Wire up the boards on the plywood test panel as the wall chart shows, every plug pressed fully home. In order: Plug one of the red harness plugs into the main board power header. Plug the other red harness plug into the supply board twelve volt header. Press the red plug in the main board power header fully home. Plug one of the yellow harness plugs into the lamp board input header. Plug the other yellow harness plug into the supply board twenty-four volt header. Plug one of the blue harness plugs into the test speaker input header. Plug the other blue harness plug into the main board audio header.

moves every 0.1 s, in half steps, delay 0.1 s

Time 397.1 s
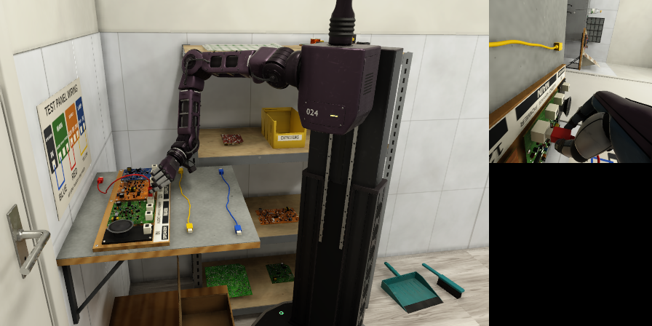C522 R433625507426558467531487406007t514524605i513549606m506537555r492536549l482535544e464539567

R500504500497500499500t506544472i511460468
R500506500495500498500m500500499r500500499l500500499
R503506501495500498500i511459467
Rt506541474i511458466
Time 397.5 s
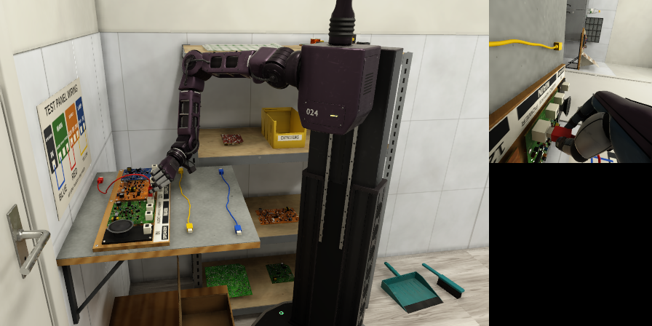C522 R432626507426558466531485406004t515527604i513550605m506537554r492536548l482535544e464540567

R501504497t507539475i512456466r500501499
hold
hold
R498502494502500499500
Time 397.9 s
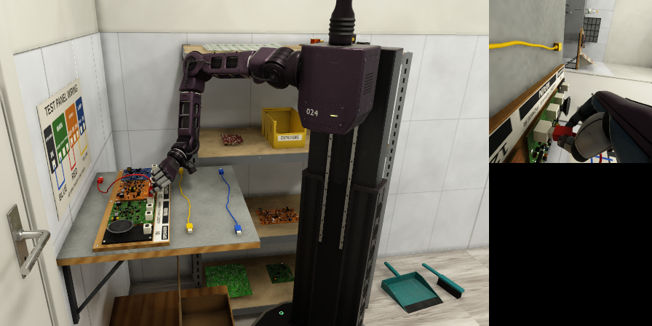C522 R433626508426558466531484406003t514529603i513552605m506537553r492536547l482535543e464541567

R496500495
R497504497496500500500
R497508499490500497500
R498512501488500496500
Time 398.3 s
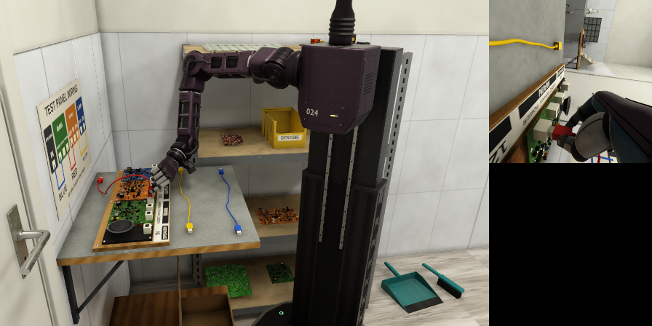C522 R432626508426558465531484406003t514529603i513552605m506537553r492536547l482535543e465541567

R500514500488500496500t507537476i512455464
R500514500488500498500
R497514499490500497500
R497516499490500497500t508535478i513453464
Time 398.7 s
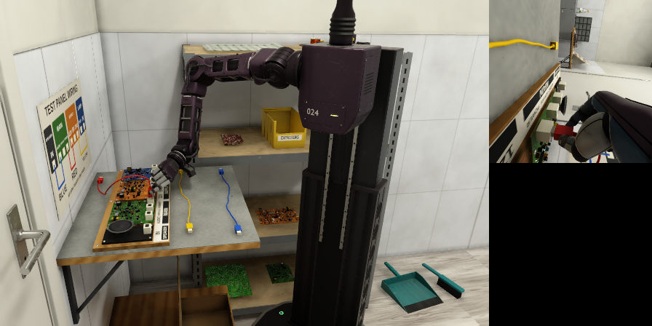C522 R432627508427555460531475408002t513531603i513553605m506537553r492536547l482535543e466545569

R497518499490500497500
R498518501490500496500t509532480i513451463
R498518501491500495500
R497516499
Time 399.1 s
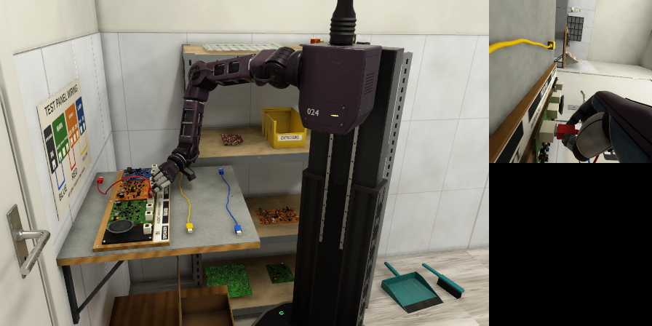C522 R432628509428553456531467411000t510535601i512557606m506537553r492536547l482535543e468550570

hold
R499508498500500500500t511529482i514449463
hold
hold
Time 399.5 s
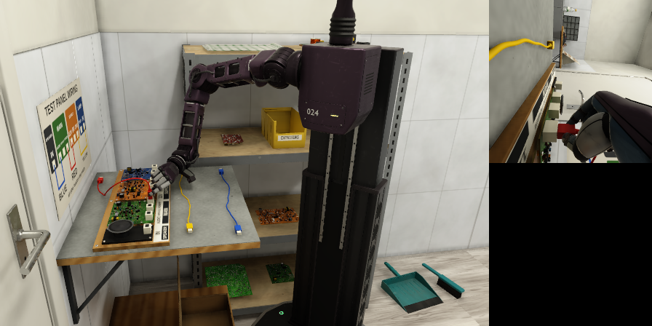C522 R432629509428552454531465412000t510535601i512558606m506537553r492536547l482535543e469552571

R501506497
R501504497t509523488i510457476
R501502497t503508497i502483496
R500500500t500499500i500501500
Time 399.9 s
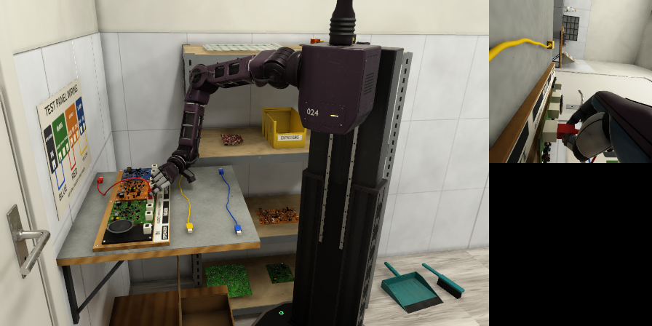C522 R432629509428552454531465412000t511535601i512557606m506537553r492536547l482535543e469551571

R500502500t500498500i500504500
Rt500496499i500506499
Rt501487502i500505499m500499504r500498502l500499501
Rt502486502i501504499m500500505r500499503l500499505
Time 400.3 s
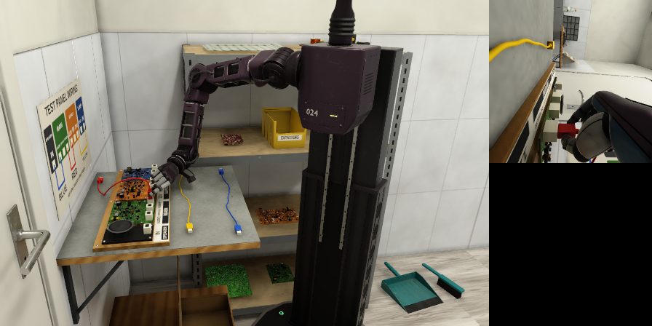C522 R432629509428553455530465411005t510532601i512561606m506537553r492536547l482535543e468551571

Rt502489503i501499500m500500506r500498506l500499504
Ri500497500m499500505r500499504
Ri500496500m499500504l500500501
R509494501r500500502l500500501
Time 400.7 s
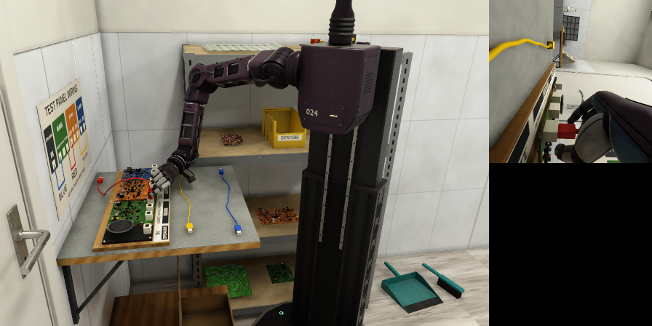C522 R432629509428553455530465411019t512519604i513563605m506537559r492534552l482534547e468551571

R523486504
R538478513502504499500m500500501l500500501
R545474531501512497500r500500502l500500501
R525480550501524493500
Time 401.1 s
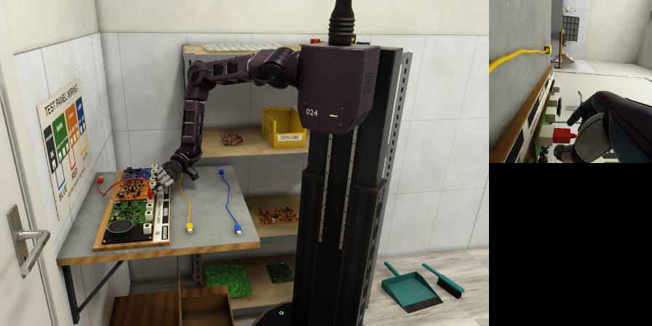C522 R435627510428553455529465411019t512518604i513561605m505537562r492534554l482533548e467547570

R480492567504538488500l501499502
R441500567507548484500
R422500553506552482500
R415498541506554482500
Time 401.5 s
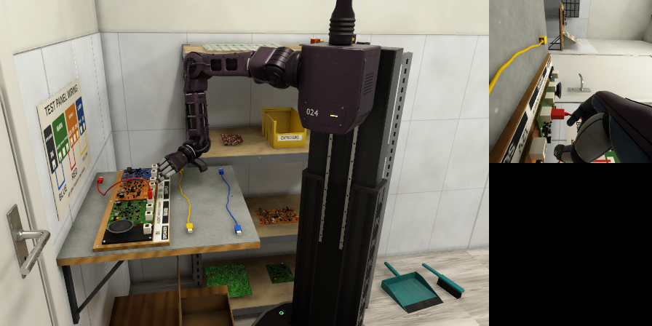C522 R433625523424560474505466406018t512518604i513561605m505537562r492534556l482533550e465539568

R417496534506556482500
R416494532506556482500
R418494531506554482500
R416494532506554482500
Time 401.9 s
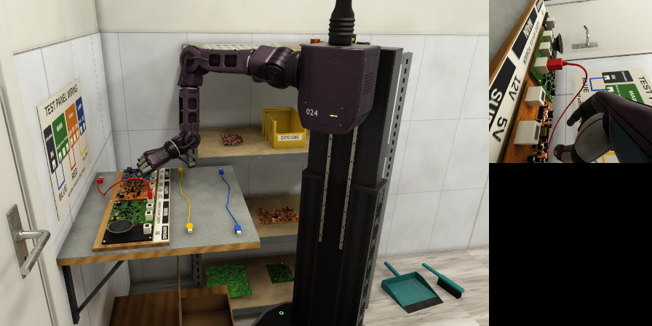C522 R416625532428570505466471410018t512518604i513561605m505537562r492534556l482532550e463535565

R416496532506554482500
R413500531506554482500
R409504531507552484500
R411508532505548485500
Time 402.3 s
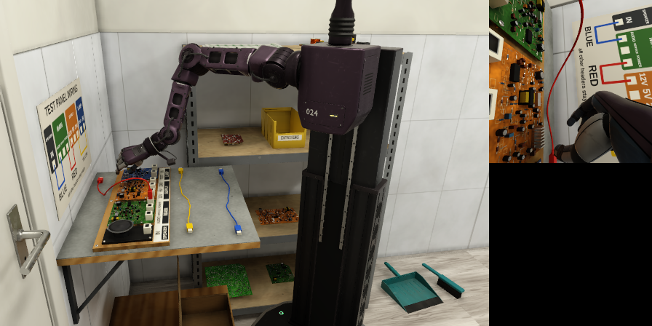C522 R399625540445577533432481429018t512518604i513561605m505537562r492534556l482532550e463536565

R419516529503542486500
R430522520502532488500
R445522509501520493500
R465516504501510497500
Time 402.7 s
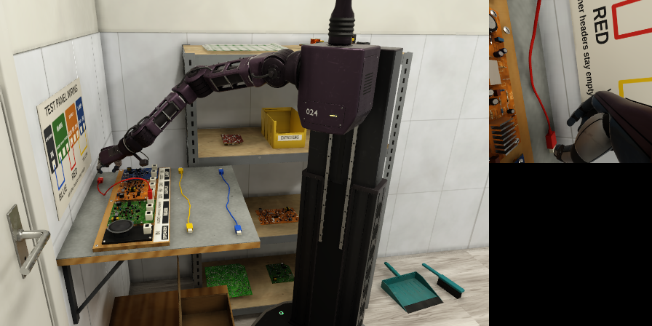C522 R383628547465580548413491452018t512518604i513561605m505537562r492534556l482532550e466555565

R485508500500504500500
hold
hold
R502498499
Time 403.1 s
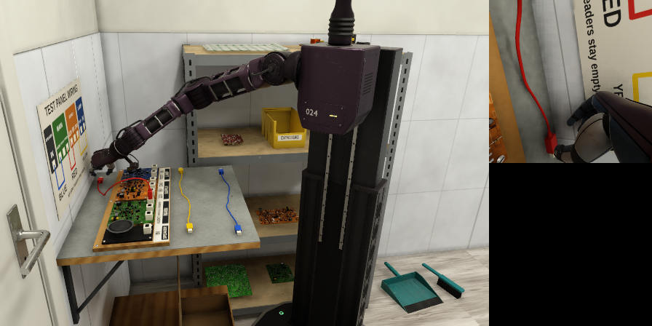C522 R378631548469581550411493456018t512518604i513561605m505537562r492534556l482532550e466562561

hold
R499502503
R497506508
R493514516
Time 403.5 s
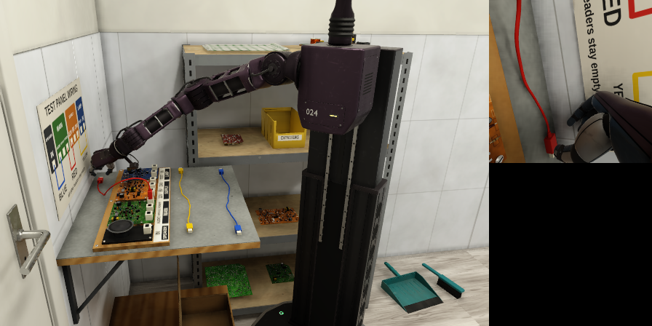C522 R378631548468580550411493456018t512518604i513561605m505537562r492534556l482532550e466562561

R489520520
R489526520
R491530515
R495526509
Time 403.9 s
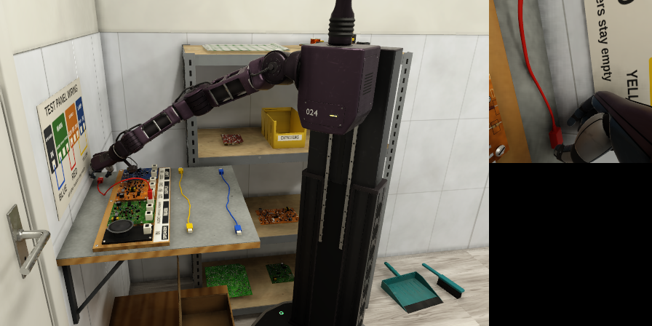C522 R376636552468581550411493456018t512518604i513561605m505537562r492534556l482532550e466566557

R500518504t500503500i500497500
R501510502t500505500i500496500
Ri500496500
Rt501505500i500496500
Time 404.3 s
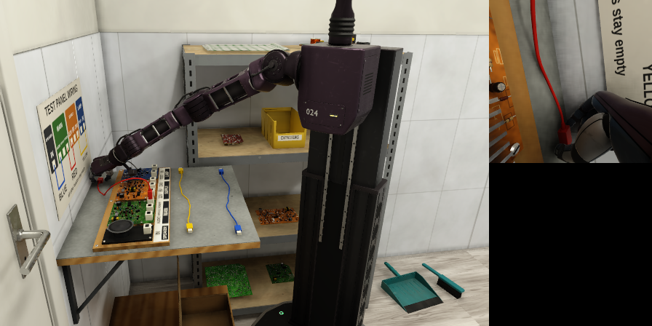C522 R375639554468580550411493456015t511520605i513559605m505537562r492534556l482532550e466570552

R502502499t502505500i500496500
Rt502505500i500496500
Rt502506500i500496500
Rt502507500i500496500
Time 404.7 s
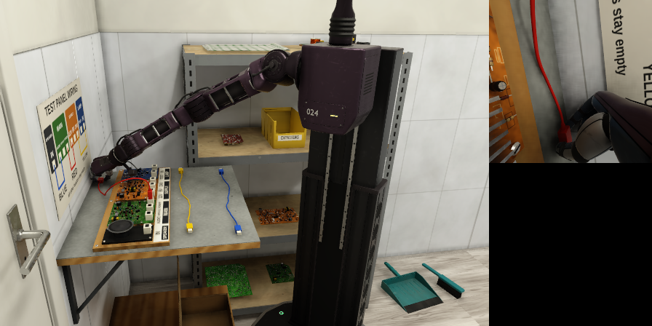C522 R375639554468580550411493456011t511523605i513554605m505537562r492534556l482532550e466571552

Rt502507499i500495500
Rt502504499i500499500
Rt503508498i501495498r500500499l500500499
Rt503512496i501491496m500500497r500500497l500500498
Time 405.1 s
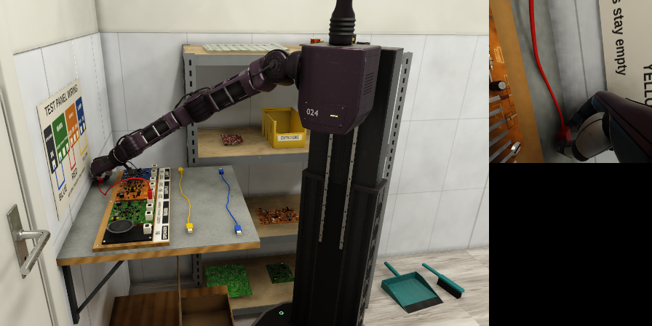C522 R375639554468580550411493456008t510524605i513553606m505537562r492534556l482532550e466571552

Rt504515496i502488496
Ri501490497l501500498
Rt504514496m500500497r500500498l501500498
R504486498r500500498
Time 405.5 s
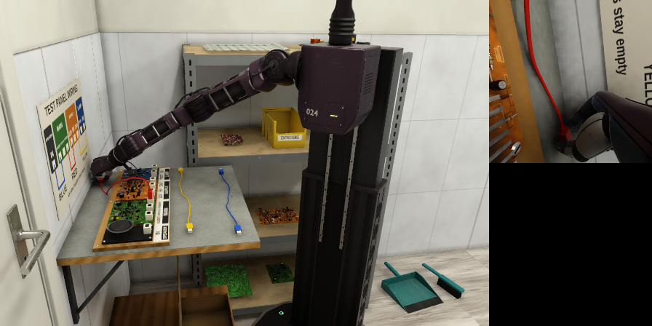C522 R375639554468580550411493456006t510526605i513551605m505537559r492534553l483533548e466571552

R504468498m500500497r500500498l500500498
R510440503t502511497i501493498r500500498l500500498
R521418504t501507499i500496499m500500498r499500498
R530406505t501507498i501495498m500500498l500501499
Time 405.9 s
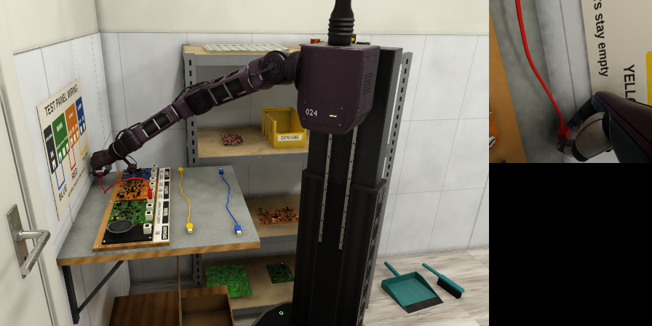C522 R375632554468580550411492456006t511526605i513551605m505537556r492534550l483533546e466566558

R533408502t501508498i501493498r499501499
R530420499t501510497i501492497r500501499l500501499
R525438498t502511497i502491497m500501499r500501499
R517462499t502512497i502489497m500501498r500501498l500501499
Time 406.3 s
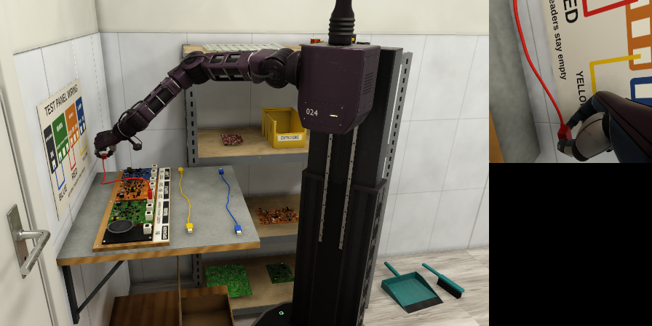C522 R381615555467580550411492455006t511526605i513552605m505537555r491535549l482534545e464541566

R510482503t502513496l500501499
Rt502510497i501492497
Rt501505498i500495498
Rt501505499m500499502r500500501l500500501
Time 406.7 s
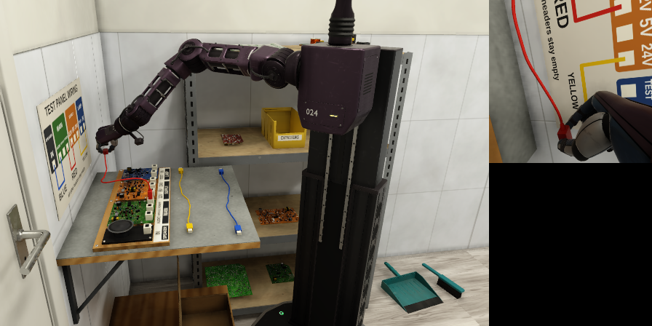C522 R382612555468580550411492456006t511527605i514552605m505538553r491535548l482535543e462532564

Ri500495499
Rm500499503r500500502 B501503504
B504510515
B507519529
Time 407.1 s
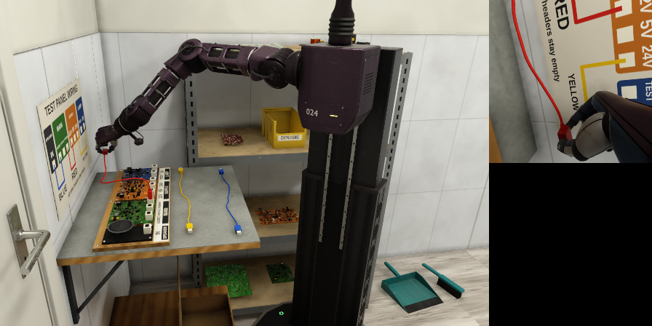C522 R382612553468581550411492455006t511526605i513553605m505537555r492535549l482535544e462531563

B510529544
B513537556
B515543565
B516547571
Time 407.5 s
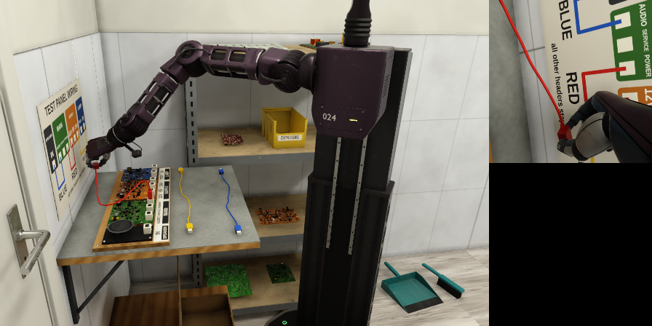C522 R387612515461580545418492443006t511526605i513553605m505537556r492535549l482535544e464531540

B516550575
B516550575
B515548571
B514543565
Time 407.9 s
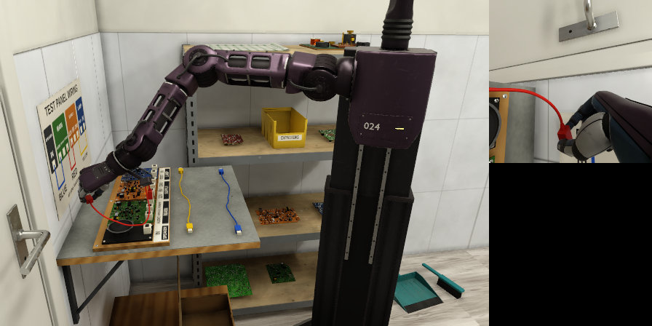C522 R406612458453580536432493427006t511526605i513553605m505537556r492535549l482535544e476531500

B513537556
R500500504 B511529544
B507520530
B503510515
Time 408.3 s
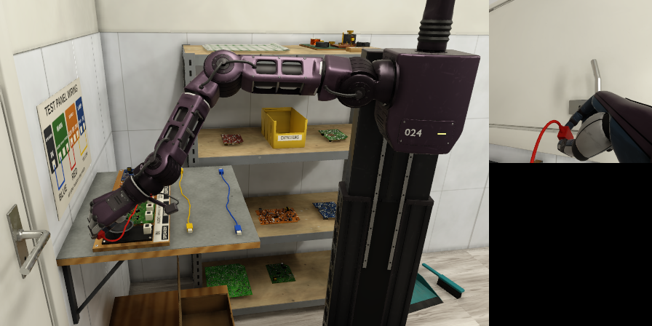C522 R426612422448580528444493417006t511526605i513552605m505537556r492535549l482535544e490532471

hold
hold
hold
hold
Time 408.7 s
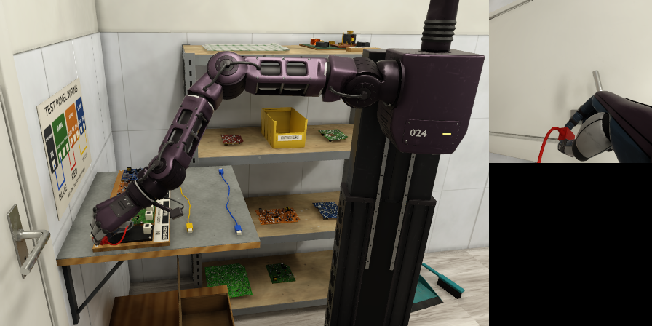C522 R428612419447581527445493417006t510526605i513552605m505537556r492535549l482535544e493532466

hold
hold
hold
hold
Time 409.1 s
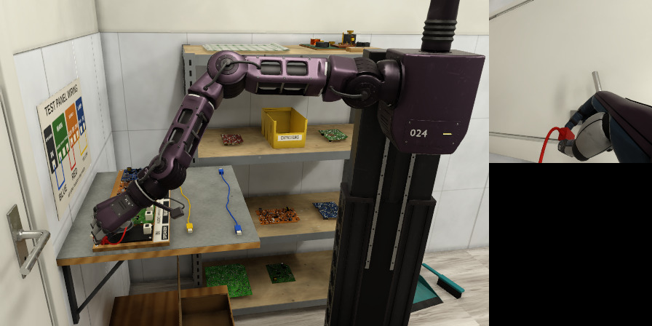C522 R428612419447580527445492417006t510526605i513552605m505537556r492535550l482535544e493531466

hold
R504500500
R504508500e500512500
R503520501e500524500
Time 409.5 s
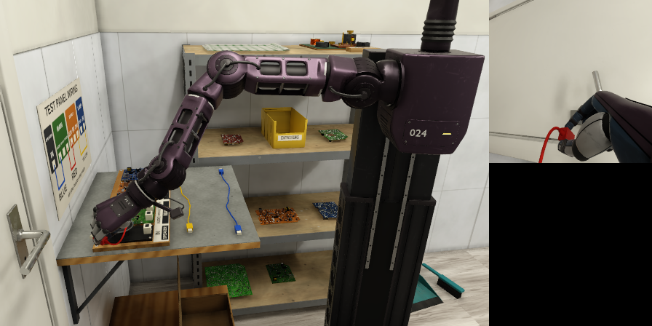C522 R428612419447580527445492417006t510526605i513552605m505537556r492535549l482535544e493532466

R502532499e500538500
R502542499e500548500
R502550499e501556502
R502558499e500566504
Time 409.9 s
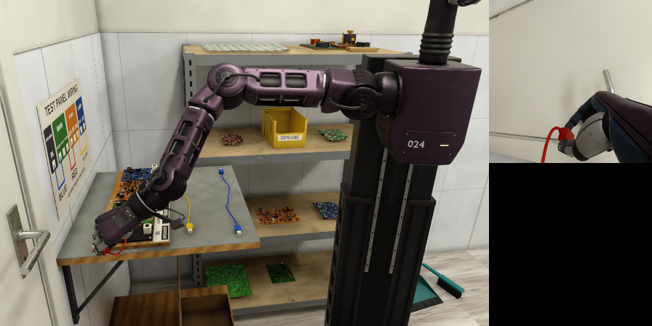C522 R428620419447581527445493417006t510526605i513552605m505537556r492535549l482535544e493538466

R503560501e499568507
R503546501e500552504
R503536501e501542502
R504532498e501538502
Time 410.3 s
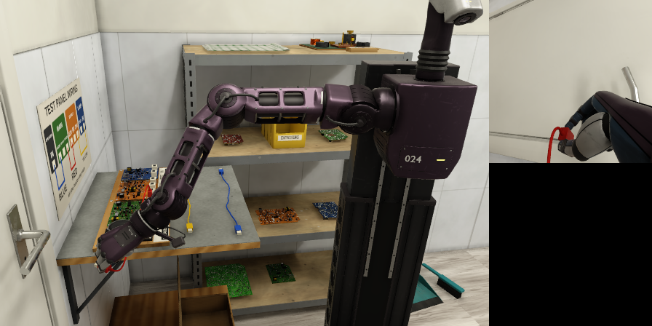C522 R428631419447580527445493417006t510526605i513552605m505537556r492535549l482535544e493550467

R504536500e501542502
R503534501e500538500
R503538501e500542500
R502542499e500548500
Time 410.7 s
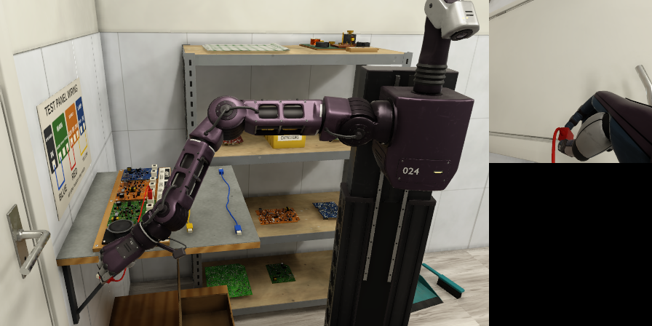C522 R428638419447580527445492417006t510526605i513552605m505537556r492535549l482535544e493557467

R502546499e501552502
R502542499e500548500
R504544498e500550500
R504546498t504507498l501499501e500550500
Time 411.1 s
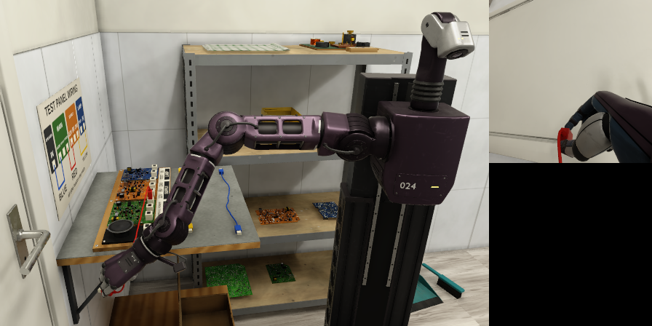C522 R428647419447580527445492417006t509526605i513552605m505537556r492535549l482535544e493567467

R503548501e501554502
R502546499t504509498i501495499e501552502
R504546498i501494499e501552502
R504544498t504511497i501493498m500501499r500500499l500501499e500548500
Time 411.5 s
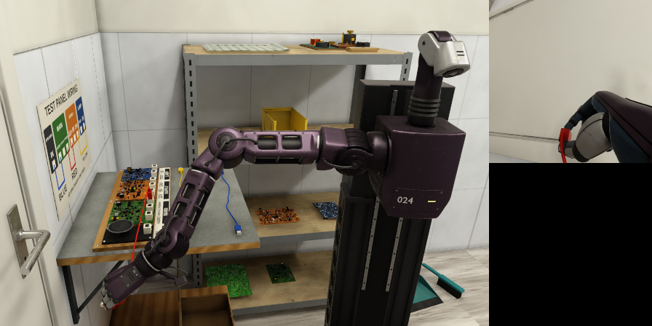C522 R428657419447580527445492417007t509525605i513551605m505537556r492535550l482534545e493576467

R502536499t505513497i501493498m500501498e500536496
R502526499t506515496i501492497r500501498l500501498e500526496
R503514497t507516496i501491497m500500498
Rt508517496r500501498
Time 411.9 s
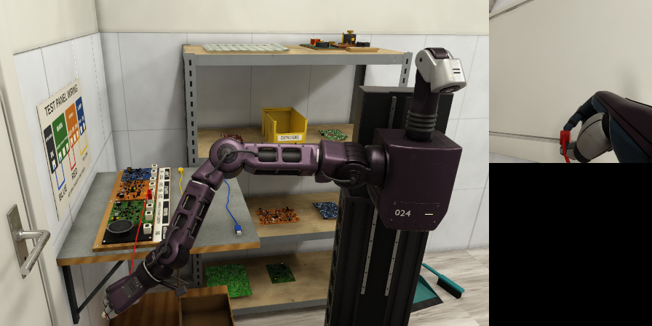C522 R428664419447580527446492416006t506524604i514548604m505538554r492536548l482535544e493583466

R504502498m500500499
hold
hold
hold
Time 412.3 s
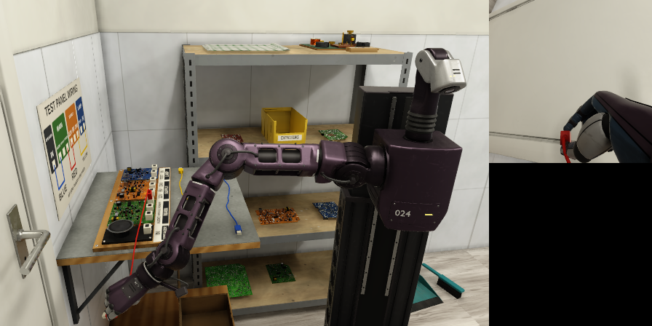C522 R428664419447581527446492416006t505525604i514548604m505538553r492536547l482535543e493584466

hold
R503484507496504502500
R502462516491510504500
R502436527483516507500
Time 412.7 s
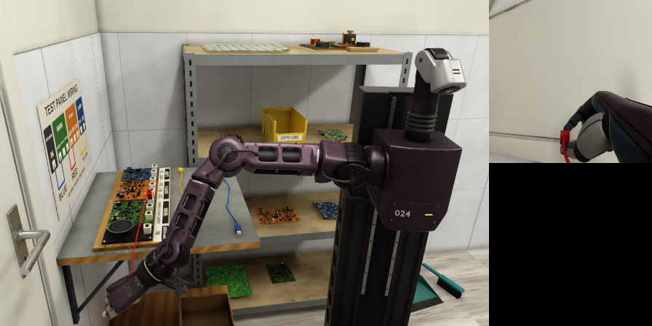C522 R428662420447581527444491417006t506525605i514549605m505538553r492536547l482535543e493582466

R503416538475522508500
R503396549467530509500
R502382558461538511500
R504382557458542513500
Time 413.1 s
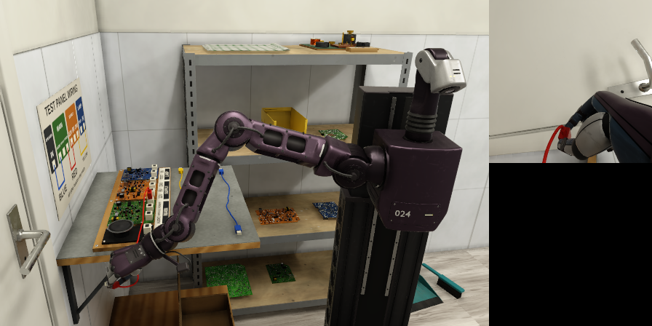C522 R429644427447582520432473432005t512527605i513552605m505538553r492536547l482535543e496566468

R504382557455544512500
R502390553455544512500e536440541
R502396553454544514500e536448539
R503408559456542514500e533460543
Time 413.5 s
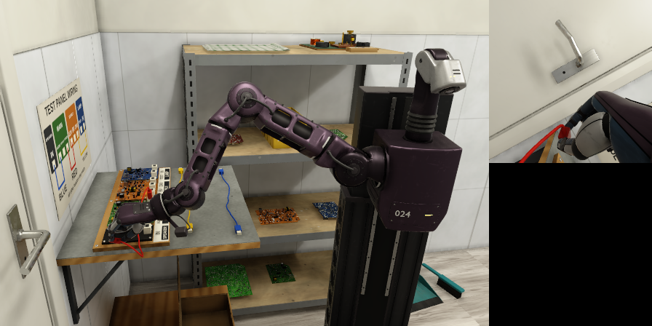C522 R429621438444582510420450467005t512527605i513552605m505538553r492536547l482535543e503550477

R504424572456542514500e530470548
R504450589455544512500e525488555
R504474600454544514500e519502557
R502492605456542514500e512512556
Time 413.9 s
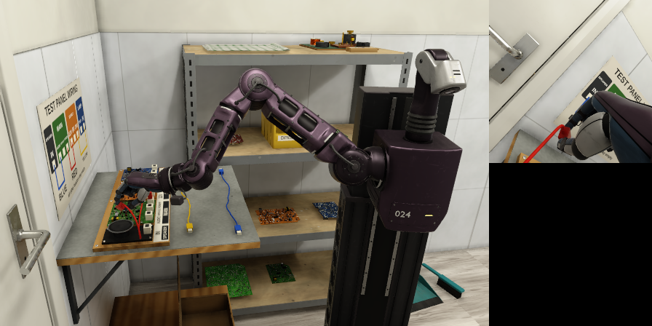C522 R429608454438579501422439510005t512527605i513552605m505538553r492536547l482535543e510544487

R503498607456542514500e512524566
R503500609455544512500e513534575
R505502608456542514500i502487496e518536570
R504500611456542514500e521544573
